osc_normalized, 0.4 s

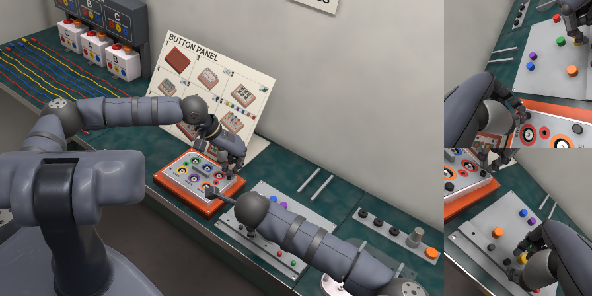R 477 -89 901, 0 0 -100, 100 5 0, 9, tips 15 30 124, 15 64 126, 6 44 74, -10 40 65, -21 39 59. L 597 54 925, 0 0 -100, -52 85 0, 0, tips 15 -42 124, 17 -54 126, 6 -43 69, -10 -41 61, -21 -40 55. Camera -136 -293 1724, 67 34 -66, 51 -86 6

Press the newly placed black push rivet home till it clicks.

[0.010, 0.009, -0.050, -0.002, -0.001, 0.085, 0.81, 0.000, 0.000, 0.000, 0.000, 0.000, 0.000, 0.000, 0.000, 0.000, 0.000, 0.000, 0.000, 0.000, 0.000, 0.000, -0.008, 0.007, -0.122, 0.000, 0.000, 0.000, 1.00, 0.000, 0.000, 0.000, 0.000, 0.000, 0.000, 0.000, 0.000, 0.000, 0.000, 0.000, 0.000, 0.000, 0.000, 0.000]
